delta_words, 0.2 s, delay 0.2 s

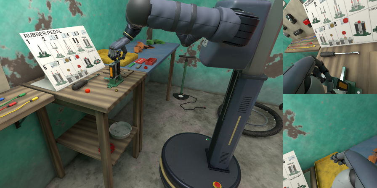R -6 101 1182, -74 57 -36, -48 -7 88, 96, tips 15 -12 123, 21 106 124, 4 106 125, -13 107 122, -28 104 102. L -123 271 865, 0 100 0, 95 0 32, 0, tips 17 -35 106, 19 -56 107, 7 -44 69, -10 -40 62, -21 -39 56. Base. Camera 1190, 1 48 88, 100 -3 0

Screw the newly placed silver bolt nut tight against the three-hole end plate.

R left 1 near 1 tipaway 0 L left 3 down 1 away 2 cw 50 tipright 1t500496499i501505498m500500495r500499495l500499497 B500500500
